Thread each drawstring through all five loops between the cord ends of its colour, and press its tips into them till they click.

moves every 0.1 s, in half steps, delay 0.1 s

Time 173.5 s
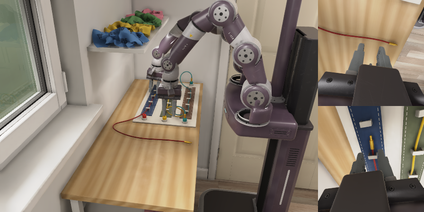C527 R492665620486599502598514484030e549562604 L512647520500600500599500484030e556537505

hold
hold
hold
hold
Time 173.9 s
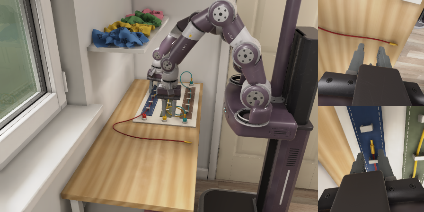C527 R492666621486599502598515484030e549563605 L512647520500600500599500484030e556537505

hold
R501498497
hold
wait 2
R502514499
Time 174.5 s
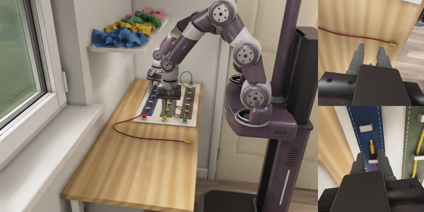C527 R492666621486599502598514484030e549563604 L512647520500600500599500484030e556537505

R502528499502498499490
R502524499
R502512499501500502500
hold
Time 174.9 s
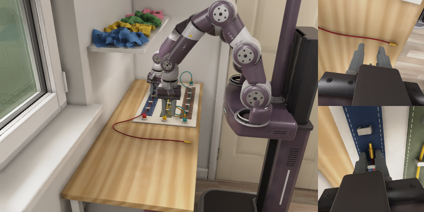C527 R492671621486599503598514485020e547565605 L512647520500600500599500484030e556537505

hold
hold
R500498500500500500480
hold
hold
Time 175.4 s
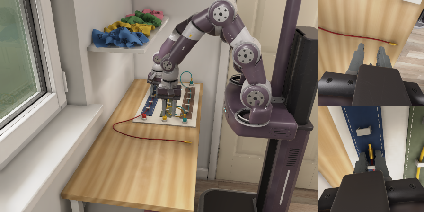C527 R492671621486599503598515485019e547566605 L512647520500600500599500484030e556537505

hold
R505498515
R510496543
R510496549
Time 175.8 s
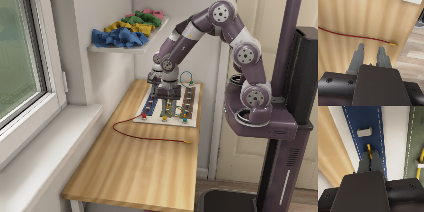C527 R492671622486599503598515485008e548566606 L512647520500600500599500484030e556537505

R506498530
R503498509500500500510
R502498499500500500506
R498500482
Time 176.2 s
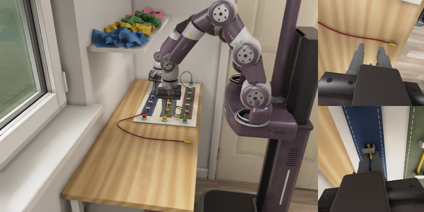C527 R493671629486599502598515485009e548566610 L512647520500600500599500484030e556537505

R493500454
R493498449
R498498469
R501498489500500500486
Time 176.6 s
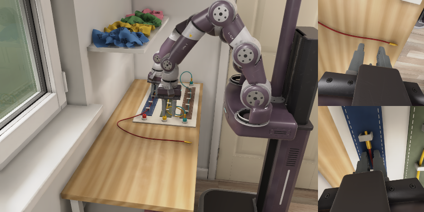C527 R492671622486599502598515485014e547566606 L512647520500600500599500484030e556537505

R501496497
R503496516
R508496544
R510498549
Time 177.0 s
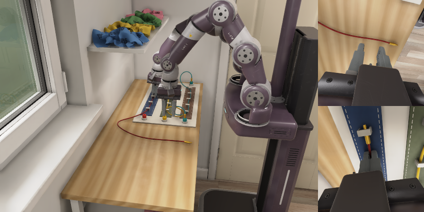C527 R492671622486599502598514485004e548566606 L512647520500600500599500484030e556537505

R508498529
R503498509503500501526
hold
R501498497500500500500
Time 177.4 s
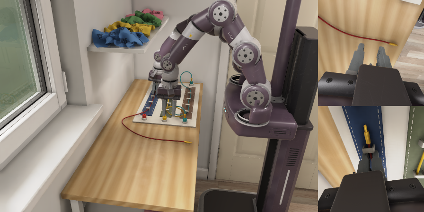C527 R493671629485599503598515485024e548566610 L512647520500600500599500484030e556537505

hold
hold
hold
R508498529
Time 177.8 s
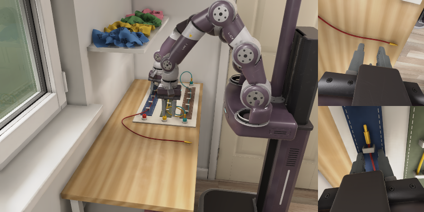C527 R493671629485599502598515485030e548566610 L512647520500600500599500484030e556537505

R511498558
R510500549500502500500
R508500529500502500495
R504500513
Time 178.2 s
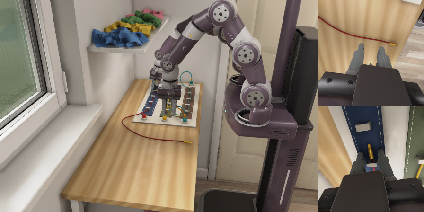C527 R495671638486599502598515484029e549568614 L512647520500600500599500484030e556537505

hold
hold
R502500499500500500475
hold
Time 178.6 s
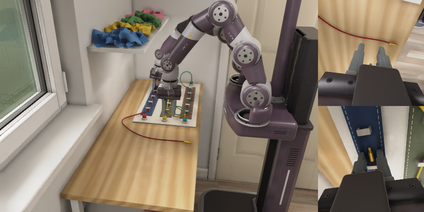C527 R495671639486599502598514484012e549568615 L512647520500600500599500484030e556537505

R500498500
hold
R501498504
R508498529
R512498553
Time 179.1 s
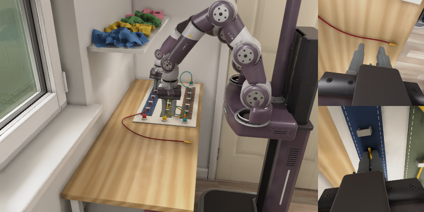C527 R495671640486599502598514484008e549568616 L512647520500600500599500484030e556537505

R508498542
R503498516502500499510
R503498501502500499506
R501498491
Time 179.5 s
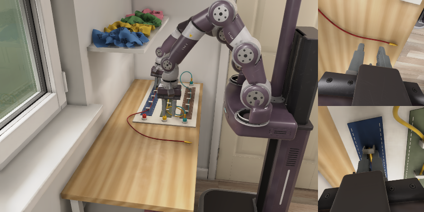C527 R496671648486599502598514484018e550570620 L512647520500600500599500484030e556537505

R497498467
R493498448
R494498458
R497500480500500500486
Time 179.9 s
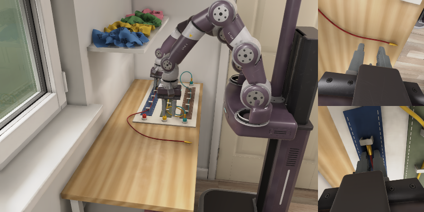C527 R495671642486599503598514484014e549568617 L512647520500600500599500484030e556537505

R500498494
R503496503
R508496529
R510496554
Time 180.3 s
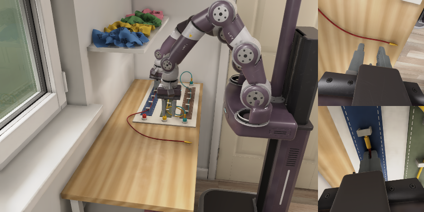C527 R495671640486599503598514484004e549568615 L512647520500600500599500484030e556537505

R508498542
R506500517501500502510
R503498501
R499498492
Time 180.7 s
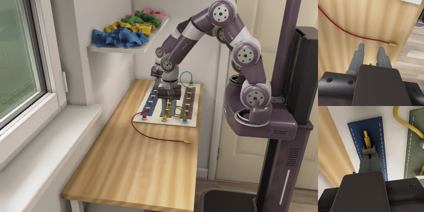C527 R496671648486599502598515484004e550570620 L512647520500600500599500484030e556537505

R495498468
R493498448
R495500455
R499500479500500500486
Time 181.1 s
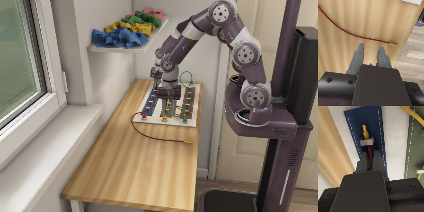C527 R495671642485599503598515484014e550568617 L512647520500600500599500484030e556537505

R500498494
R501498504
R507496527
R512496547
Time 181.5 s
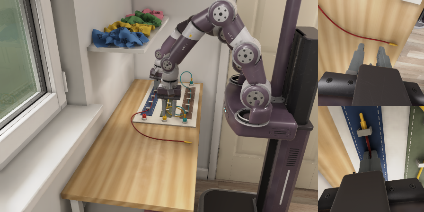C527 R495671640486599502598515484004e549568616 L512647520500600500599500484030e556538505

R508498537
R503498516500500500526
hold
hold
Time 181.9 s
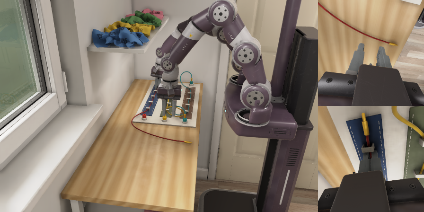C527 R496671647485599502598515484018e550569620 L512647520500600500599500484030e556537505

hold
R503498501
R506496517
R507492533
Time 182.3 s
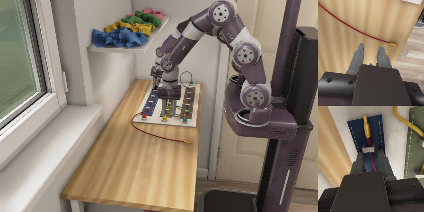C527 R496671648486599502598515484030e550569620 L512647520500600500599500484030e556537505

R506492523
R504496507
R502498499
hold
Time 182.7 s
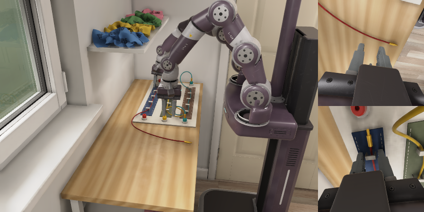C527 R497670652485599502598515484030e551570622 L512647520500600500599500484030e556537505

R501494497502498499500
R502478499504492499500
R503464501506482498497
R503470501515458493500
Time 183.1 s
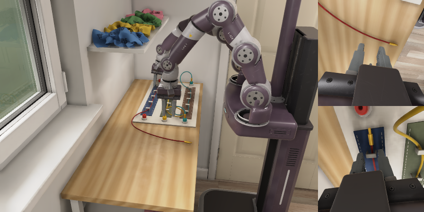C527 R497667653486599504598514489030e551569622 L512647520500600500599500484030e556537505

R503484501523436488500
R501492504527426487500
R501494504526426485500
R501494504525426481500
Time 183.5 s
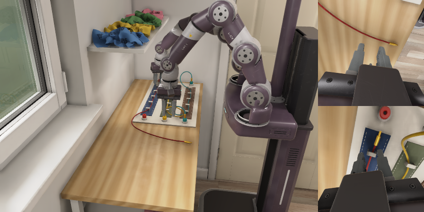C527 R497664654490598515593504538027e551566618 L512647520500600500599500484030e556538505

R503496503524426477500
R503496503523428475500
R503498503523428473500
R504498505521430470500
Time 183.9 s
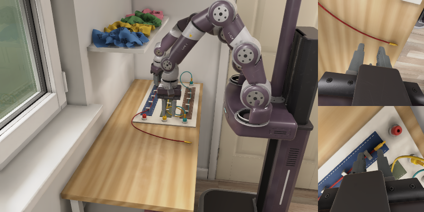C527 R497664655494595529556479580027e550566615 L512647520500600500599500484030e556537505

R504498505521430468500
R502498506520430466500
R504498505519432462500
R504498505518434460500
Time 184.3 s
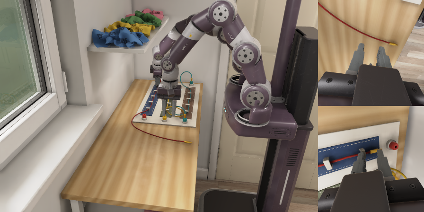C527 R497664656499591542499458591027e547567612 L512647520500600500599500484030e556537505

R502500506518434458500
R504500507517436456500
R503500508516438454500
R505500509515438451500
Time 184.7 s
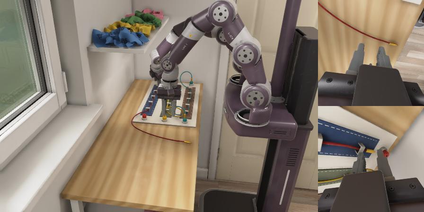C527 R498664658503584555443456569027e545569609 L512647520500600500599500484030e556537505

R506502511514440449500
R504502511512442447500
R503498509512446447500
R505498509509458459500
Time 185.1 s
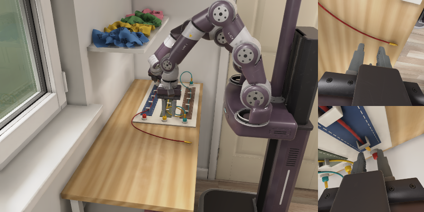C527 R498665660507575566406483530027e541572607 L512647520500600500599500484030e556537505

R504498507507472472500
R503496503504486486500
hold
R502498499500500500500
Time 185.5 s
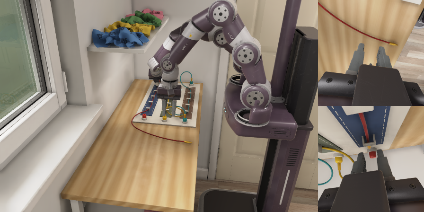C527 R499665662508571570401500512027e540574607 L512647520500600500599500484030e556537505

hold
R502500499500500500495
R502508499
R503516501501500502500
R503518501
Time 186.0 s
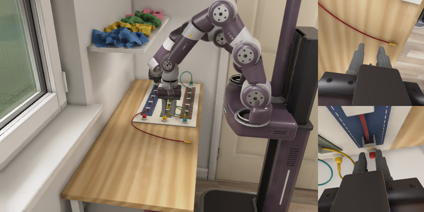C527 R499666662508571570401500512022e540575607 L512647520500600500599500484030e556537505

R502516499501500502497
R501510497
R501504497501500502481
hold
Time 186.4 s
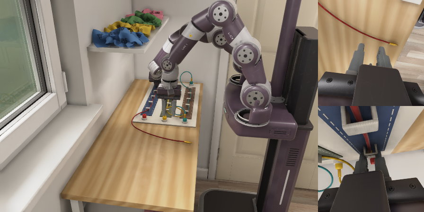C527 R499669662508570571401499512019e539577607 L512647520500600500599500484030e556537505

hold
hold
R504494499
R508474491
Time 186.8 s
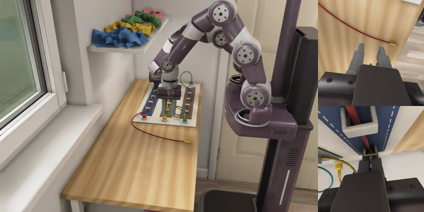C527 R499669662507570571401498512008e539578607 L512647520500600500599500484030e556537505

R512448479
R522424459502506506500
R531408441503514514500
R537404428503526528500
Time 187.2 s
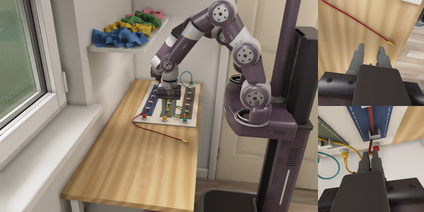C527 R502657656506570571401494514008e543568604 L512647520500600500599500484030e556537505

R541408427503538541500
R540412430502548550500
R539416434502552556500e555428462 Le498502501
R531436454502546550500e536438475 Le500502500
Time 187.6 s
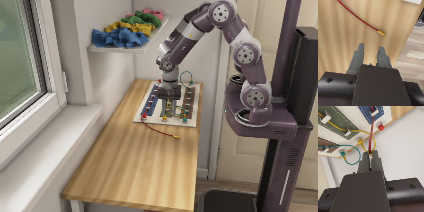C527 R511637640503570571417462541008e557551594 L512647520500600500599500484030e556538505

R519460475500536538500e519462487 Le500504500
R511474484500530532500e515476493 Le502504499
R511476484502528531500
R512472485500534538500
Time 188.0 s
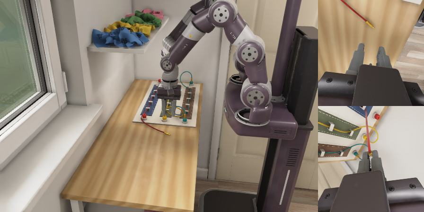C527 R515629634501571571445441559008e563541590 L512647520500600500599500484030e556538505

R513472494499548553500
R510478503499558566500
R502490518498562570500
R493506534499564572500
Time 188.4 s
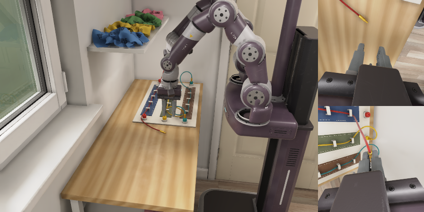C527 R517624634497571570499430571008e569538589 L512647520500600500599500484030e556538505

R485522549497562573500
R479536564495560571500
R472550579494560570500
R467562585493558568500
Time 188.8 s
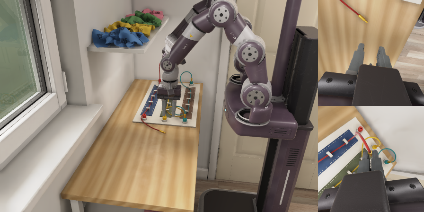C527 R512631646492571570566451557008e567541594 L512647520500600500599500484030e556538505

R466572586495550561500
R464578582495544553500
R467582577495536546500
R475580563497526535500
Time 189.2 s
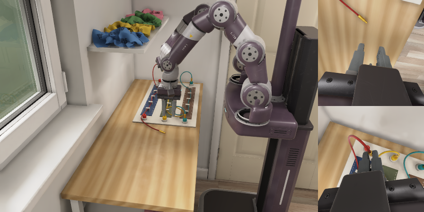C527 R504647665489571570596489527008e556554606 L512647520500600500599500484030e556538505

R486564539498514518500
R493540517500502506500
R497518503
hold
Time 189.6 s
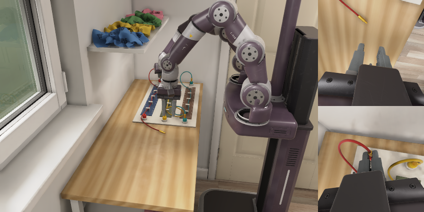C527 R500660673487570570598501518008e550567613 L512647520500600500599500484030e556538505

hold
hold
R504504499499500498500
R504508501
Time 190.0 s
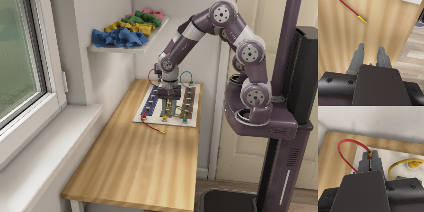C527 R500660673486570570598501518008e550567613 L512647520500600500599500484030e556538505

R502506499
R502506499
R502506499
R501504497
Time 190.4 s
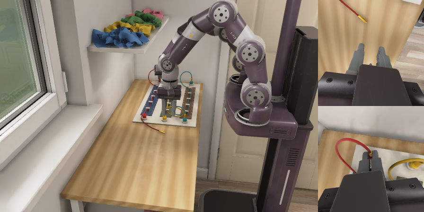C527 R501662673487570570598500518008e549569613 L512647520500600500599500484030e556538505

R501502497
R502502499
hold
hold
R502508499
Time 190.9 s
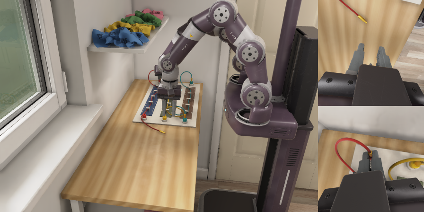C527 R501662673487570570598500518008e549569613 L512647520500600500599500484030e556538505

R504514501
R504516501
R504520501
R504522501
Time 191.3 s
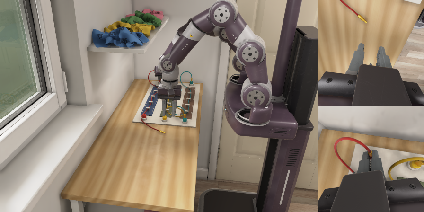C527 R501664673486570570598501518008e548571614 L512647520500600500599500484030e556538505

R506520500
hold
R506520500
hold
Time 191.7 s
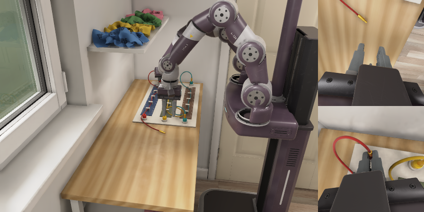C527 R501665673486569571598501518008e548572614 L512647519500600500599500484030e556538505

R506516500
R506514500
R504508499
R504500499495500497500
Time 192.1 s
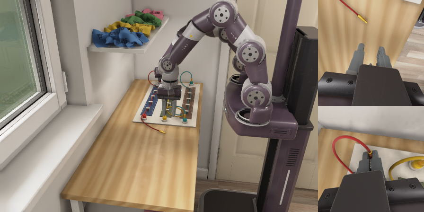C527 R501665673486569571598501518008e548572614 L512647520500600500599500484030e556538505

R501496497
R501492497
R502496499
R502502499500500500516
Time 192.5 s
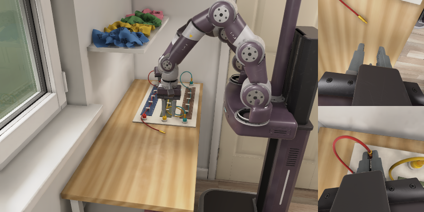C527 R500665673487571569598500518008e548571614 L512647520500600500599500484030e556538505

hold
R502500499
hold
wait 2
R503490490 L498504507499482498500
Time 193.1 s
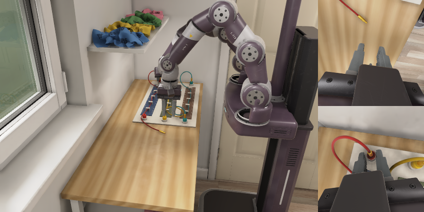C527 R501666673487571569598500518024e548571614 L512647520500600500599500484030e556538505

R504480480 L491510516496460495500
R506466468 L487518519494442494500
R508454461 L486526522492430494500
R507446472 L486536522490428495500
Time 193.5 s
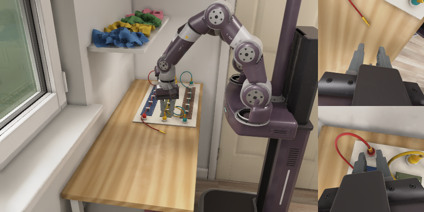C527 R501661669487571569598500519024e550567611 L510649523504600498599497512030e552541508

R504438488 L487546519488426496500
R502424493501500502500 L487558519488426496500
R501412485504498505506 L489566516487430498500
R502422457511494515500 L495562510489450499500
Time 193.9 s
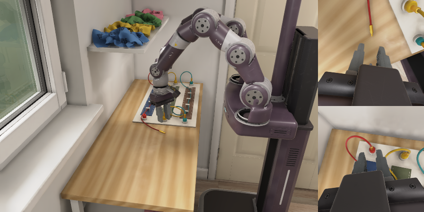C527 R502648665486571569598501519024e555557607 L506660528511599492577496564030e542550514

R504442431519492525500 L499548504496472499500
R505472414515494518500 L502524499
R504500406 L501506497501498502500
R502522406495504491500
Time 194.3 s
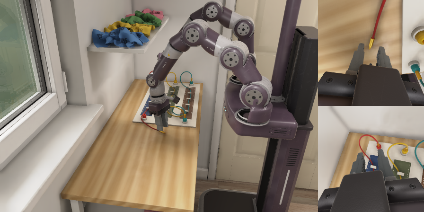C527 R503636652473561575596512524030e564550597 L505670529515598490558500581030e536558518

R503536415487508479500
R502538438485508480500
R503534465489506485500
R503520484
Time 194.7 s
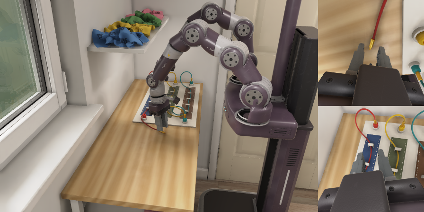C527 R503642634483568571598503520030e559552590 L505671529514598490558500581030e536558518

R503506495497500499500
hold
hold
L502510499500500500492
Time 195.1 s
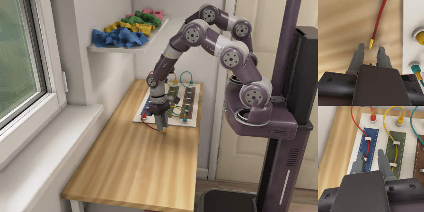C527 R504645632486570570598500519030e557553589 L505670529514599490559500581030e536558518

L504520499500502500500
L504520499
L502516499500502500497
L502510499
